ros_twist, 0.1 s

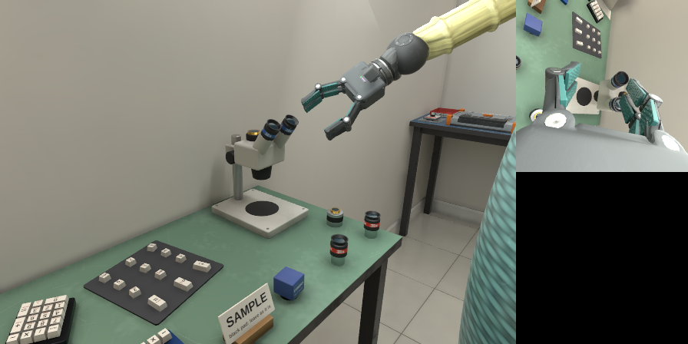R 616 -100 296, 36 75 -56, 81 6 59, 77. Camera 41 452 465, 78 -52 -35, -56 -83 -2

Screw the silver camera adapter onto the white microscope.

twist: {linear: {x: -0.070, y: 0.065, z: -0.073}, angular: {x: -0.29, y: -0.20, z: 0.77}}
gripper: {position: 0.077}
